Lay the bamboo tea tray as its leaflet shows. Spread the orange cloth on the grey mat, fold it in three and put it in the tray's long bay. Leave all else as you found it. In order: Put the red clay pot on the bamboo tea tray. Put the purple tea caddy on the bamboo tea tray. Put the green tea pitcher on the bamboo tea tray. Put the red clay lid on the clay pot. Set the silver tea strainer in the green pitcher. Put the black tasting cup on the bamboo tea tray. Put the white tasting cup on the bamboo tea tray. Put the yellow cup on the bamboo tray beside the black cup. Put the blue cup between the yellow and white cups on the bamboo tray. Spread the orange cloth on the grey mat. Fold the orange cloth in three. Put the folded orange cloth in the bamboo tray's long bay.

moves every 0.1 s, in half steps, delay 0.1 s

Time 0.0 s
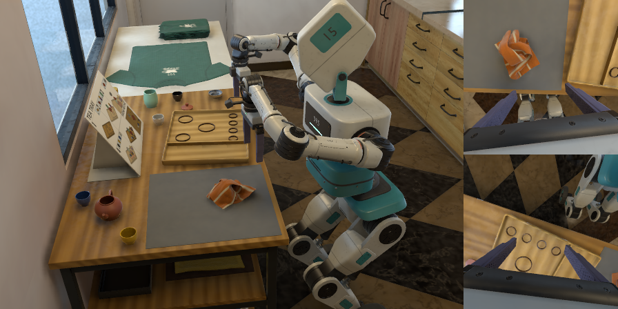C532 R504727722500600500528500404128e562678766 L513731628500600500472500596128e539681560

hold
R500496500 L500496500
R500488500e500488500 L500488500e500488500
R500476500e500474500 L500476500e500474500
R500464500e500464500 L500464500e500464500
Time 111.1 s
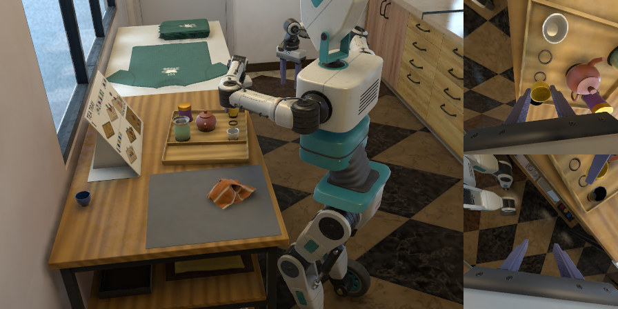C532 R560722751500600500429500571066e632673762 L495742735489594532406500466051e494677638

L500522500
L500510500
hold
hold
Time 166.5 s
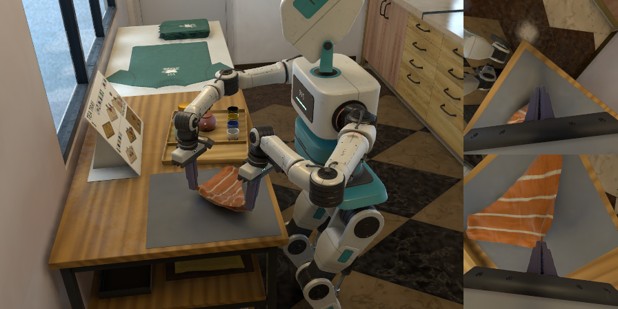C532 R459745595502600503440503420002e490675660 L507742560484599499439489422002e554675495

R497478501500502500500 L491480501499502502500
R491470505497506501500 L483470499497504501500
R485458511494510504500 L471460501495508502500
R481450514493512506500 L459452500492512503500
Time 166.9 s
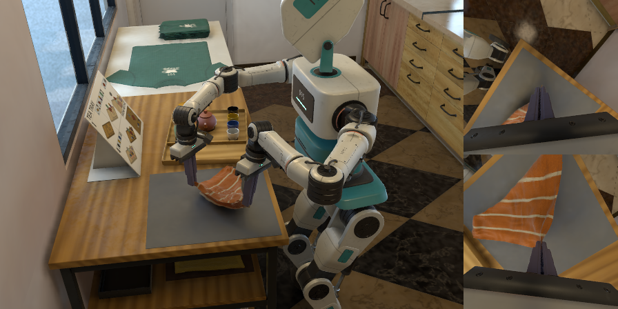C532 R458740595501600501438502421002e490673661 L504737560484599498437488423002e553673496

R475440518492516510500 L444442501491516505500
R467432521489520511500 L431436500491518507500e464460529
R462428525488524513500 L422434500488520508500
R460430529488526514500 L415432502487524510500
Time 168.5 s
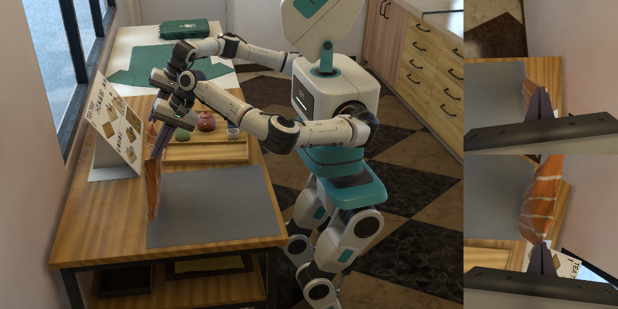C532 R424689619450586492415450485002e491651689 L434689560450586492415449485002e527653524

R486484514500510506500 L467484502500510506500
R493492508500506504500 L480490502500506504500
R499502502 L496502500499502502500
R506510500501500498500 L506512500
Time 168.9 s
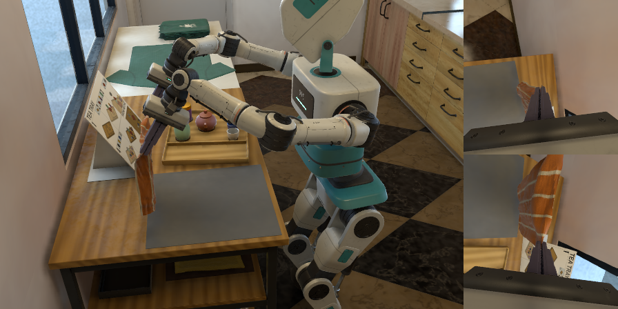C532 R421686622446584495417446491002e492649690 L427686560446584495416446490002e525653527

R516524502500500496500 L517524501499500497500
R527534502500500496500 L525534502500500494500
R542544504500500494500 L540546503501500492500
R554552505500500489500 L554552505502500490500
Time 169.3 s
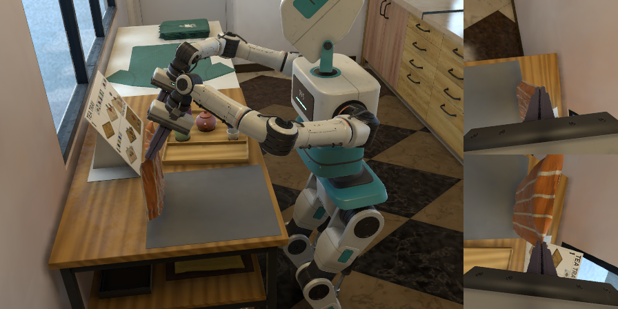C532 R426692622448585495415448491002e491651692 L432692561448585494415448491002e526655524

R567556506501500487500 L569556505501500487500
R577558508502500486500 L578558506501500487500
R585558509502500486500 L585560509502500486500
R590560507502500486500 L589562509502500484500e524512467
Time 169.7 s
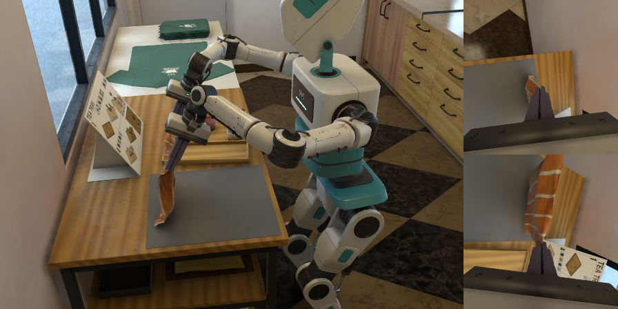C532 R441705624456590495411456490002e491655698 L447705562455589495411455490002e530659516

R591562509502502486500 L590562507502500484500e527514466
R589566509502502484500 L590564507502500486500
R588568508502500484500 L588570508501500483500
R586572507502500484500 L583572508501500483500
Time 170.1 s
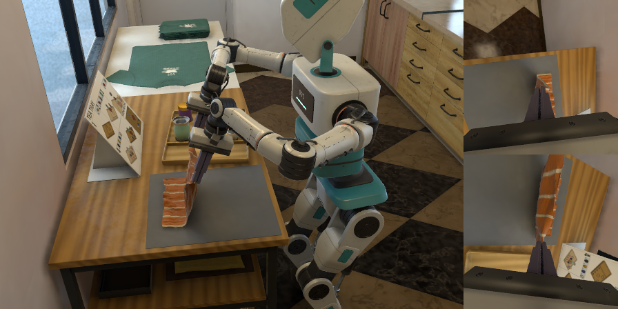C532 R461719626465594497407465490002e491660703 L467719564465594496407465489002e536663509

R581574507500500485500 L583572508502500486500
R579574507500500485500 L581572507502500486500
R577572508502500486500e498530504 L578572506502502486500
R574570509501500487500e499526502 L573570506501502487500
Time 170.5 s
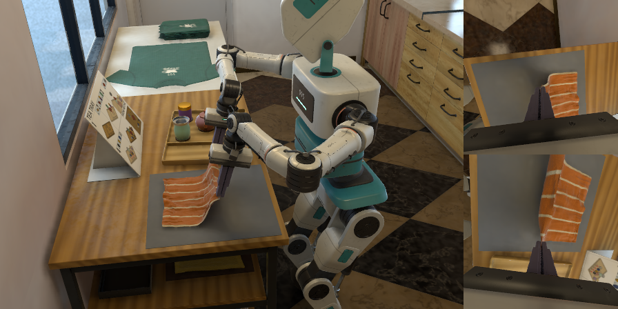C532 R479735628475597498404475490002e491668705 L485735566475597497404475489002e540670504

R569562505500500489500 L569564507502500490500
R565556505501500492500 L564556507501500492500
R560548505500500494500 L560550505500500494500
R559540505500500494500 L557542504500500494500
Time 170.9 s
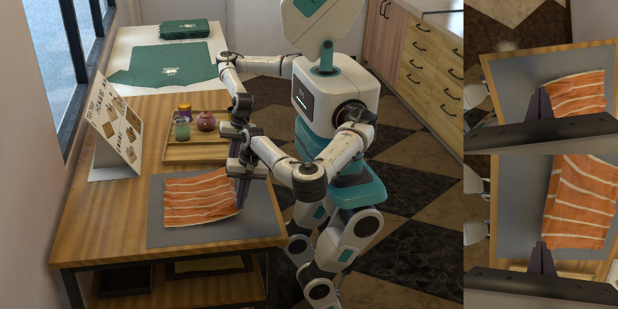C532 R494748630482598499402482490002e491674704 L500748568482598498402481489002e544676502

R552532504 L552532504
R544526503 L544526503
R535520504501500498500 L535520504
R529516503 L529516503501500498500
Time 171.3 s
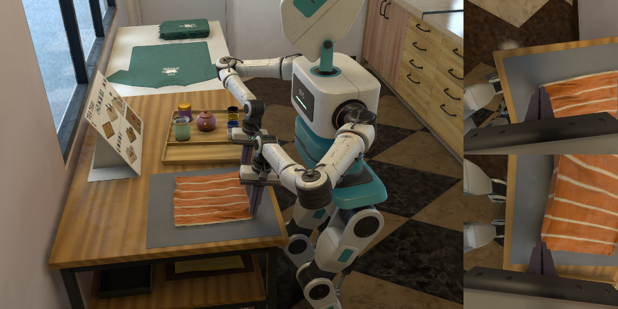C532 R505755631484599499402484490002e490679702 L511755569484599498402483489002e547680500

R521512502 L519510501
R513506501500500500530 L513506501501500498530
hold
hold
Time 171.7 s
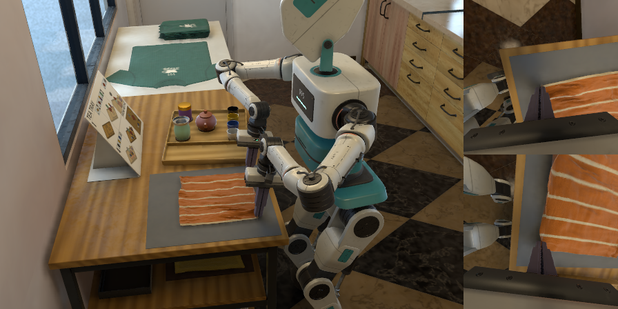C532 R509757631484599499402484490002e490681701 L515757570484599499402484489002e548682499

L500500500
hold
hold
hold
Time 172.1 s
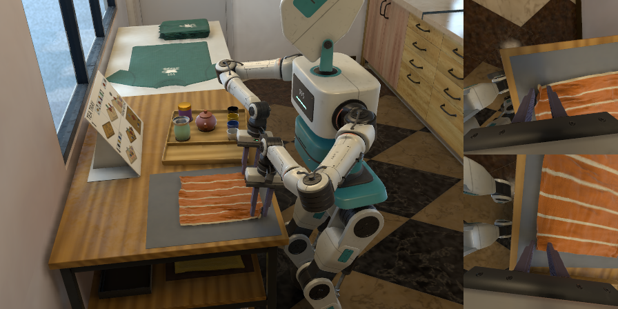C532 R508757631484599499402484490032e490681701 L515757570484599499402484489032e548682499

hold
R504496502499500497500 L504496500499500497500
R508490501500500496500 L508488501
R506478500500500494500 L506476502500500496500
R498466499501498492514 L497466501501500492514
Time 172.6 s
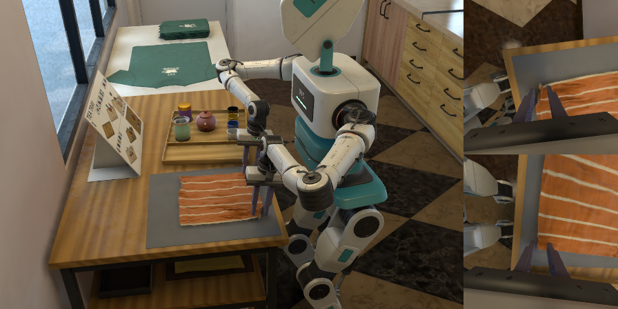C532 R510755632487599499401487490032e490681702 L516755570486599498402486489032e548681499

R479456498501500492500 L481456499501500492500
R460452497501500492500 L462452497501500492500
R438454494500500494500 L437454496499500491500
R418460490500500494500 L416458494
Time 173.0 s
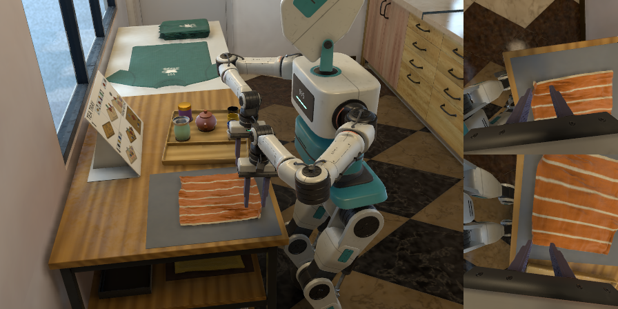C532 R503746631493600499401493489046e491676704 L510746569492600499401492489046e546677500

R403466488500500496500 L404464493500500496500
R399472489500500496500 L397472492
R396480490 L395480493501500498500
R394484489501500498500 L395484492499502497500
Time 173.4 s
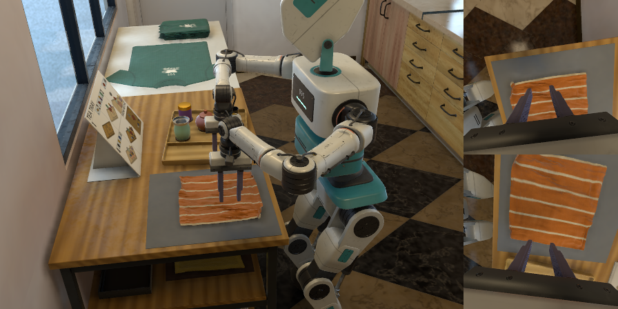C532 R482739628497600500401497490046e491672704 L488738567496600499401496489046e537673507

R394486489501500498500 L395486492499502497500
R401488489499500497500 L399486493501500498500
R415490491 L412488492
R431490493500500500500 L429490493500500500500
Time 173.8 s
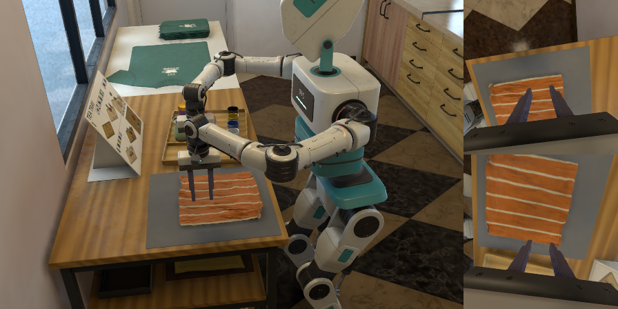C532 R460736625501600499401501490046e489671696 L466735566500600500401500490046e527672518

R452492495 L452494495
R469496496 L471498497497500501500
R486500498 L486500497
L496500498
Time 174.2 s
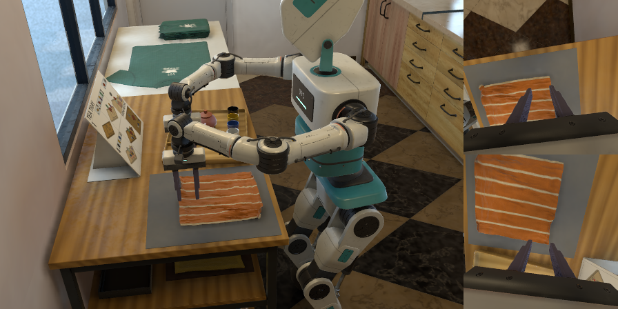C532 R451734624501600500401501490046e488670690 L457734565501600500401501490046e522671527

R500500500
hold
R500502500 L498502499
R498508499 L496508500
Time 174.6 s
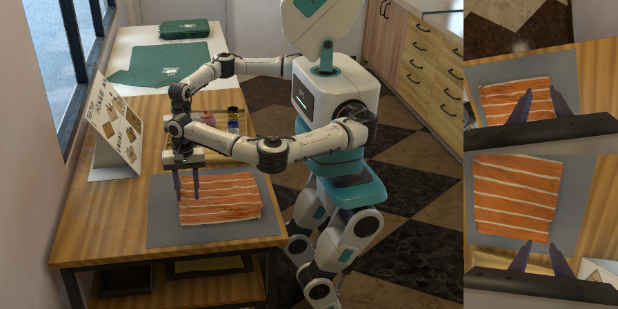C532 R451734624500600500401500489046e488670690 L457734564500600499401500490046e522671527

R496518500 L493518501
R488534502 L487534501
R485548505501502498500 L481550503
R482558506 L479560504502502501500
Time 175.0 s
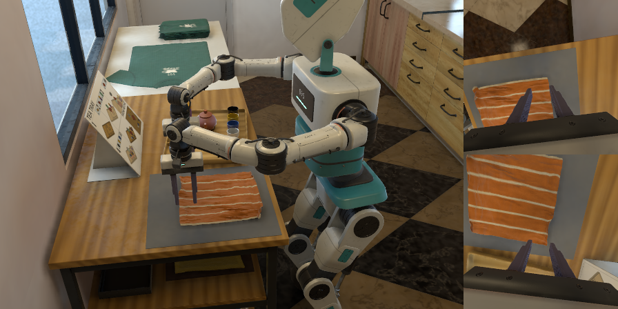C532 R449740625500600500401500490046e488672689 L455739565500600499401500490046e521673529

R481562505501502503500 L477562504
R485562505501502503500 L480560501
R490558503 L487558501
R493548501 L493548501
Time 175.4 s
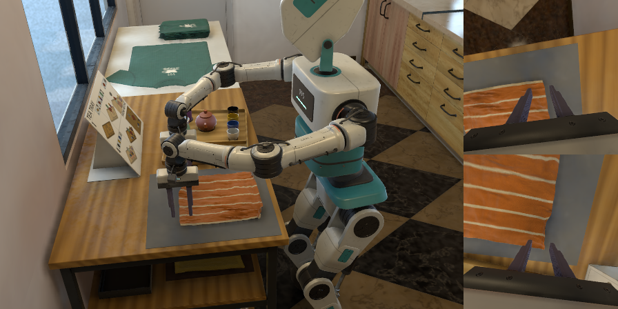C532 R446753626500600501400500491046e488679687 L451753565500600500400500491046e519679534

R498536499 L496536500499502502500
R500522500 L500522500
R500512500500500500494 L500512500500500500494
R502504501 L504504500
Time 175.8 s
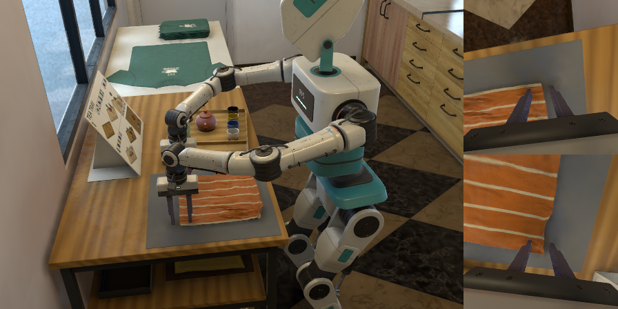C532 R445760626500600501400500491046e488683686 L450760565500600500400500492046e519683536

R506504500500502500494 L508504501500500500494
R510504502 L511504500
R513504501 L511504500500500500494
R511504500500500500494 L511504500
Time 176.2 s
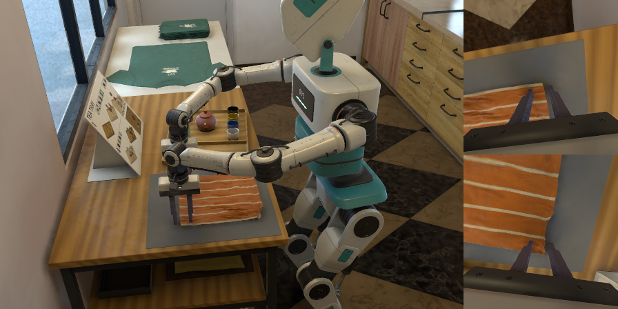C532 R446760626500600501400500492040e488683687 L451760565499600500400499492040e519683534

R513504501 L511504500500500500494
R510504502500500500494 L506504500500500500494
hold
L502504501501500498494
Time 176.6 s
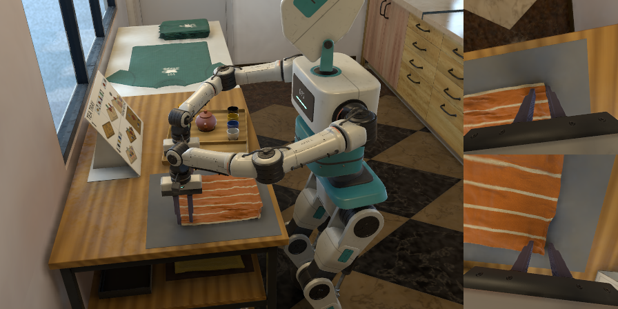C532 R448760626500600500400500492034e488683688 L453760565499600499400499492028e520683533

R500504500501500498494
L498504499502500501494
R497504501500500500494
L500504500500500500494
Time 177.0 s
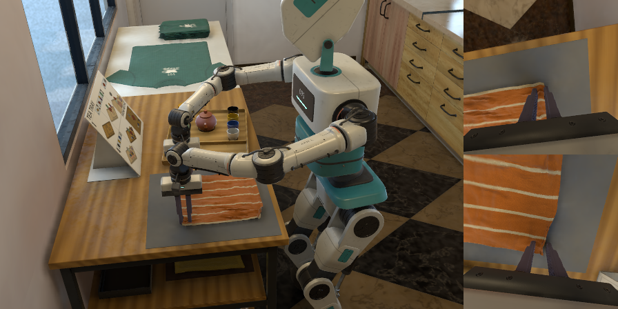C532 R448760626501600501400501492022e488683688 L453760566500600500400500492017e520683533

R497504501499500502494
L498504499500500500496
R497504501500500500494
L498506499500498500497
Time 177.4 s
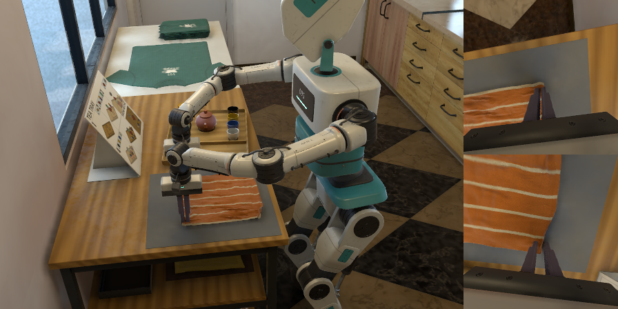C532 R448760626500600500400500492011e488683688 L453760566500600500400500492005e520683533

R500504500500500500496
L500504500500500500500
R502506501500500500497
hold
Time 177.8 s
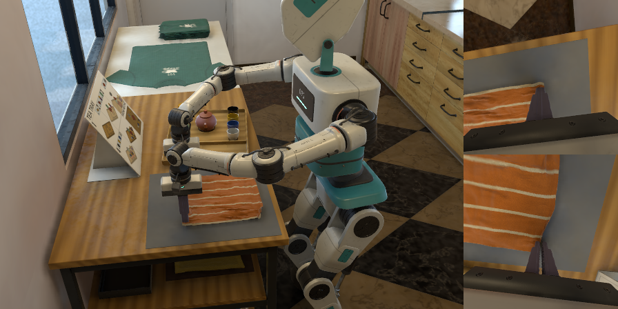C532 R448760626500600500400500492002e488683688 L453760566500600500400500491000e520683533

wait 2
R502504501501500498497 L498500499500500500540
L496494498500500500540
L494484500500500500540
R502504501500498500504 L492476499500500500540
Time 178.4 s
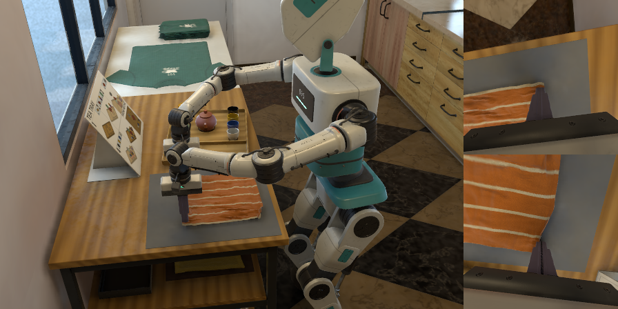C532 R448760626500600500400500492002e488683688 L453759565500600500400500491000e520683533

L492478499500500500535
L494486500
L496494500
hold
